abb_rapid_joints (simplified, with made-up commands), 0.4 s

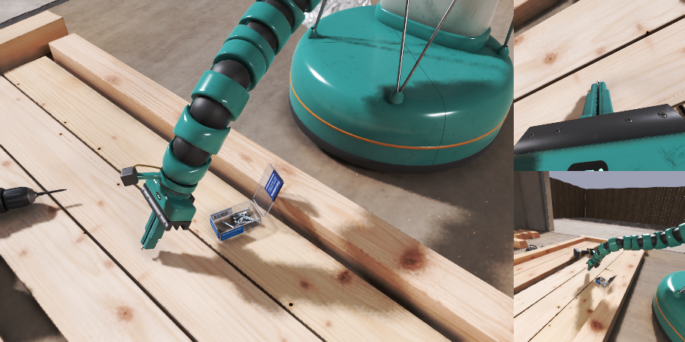R joints -58 9 26 10 23 -19 -138, 746 -70 68, 52 -13 -85, -23 -97 0, 2. Torso joints 72. Camera 974 429 749, -52 -49 -70, -69 73 -1
MoveAbsJ [-58.4,9.5,25.7,9.9,22.7,-19.2,-138.0], v10, fine, tool0;
g_MoveTo 2.3;
Set_torso [71.5];

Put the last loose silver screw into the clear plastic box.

MoveAbsJ [-56.1,4.9,29.3,18.1,30.7,-25.7,-124.2], v200, fine, tool0;
g_MoveTo 0.2;
Set_torso [73.3];
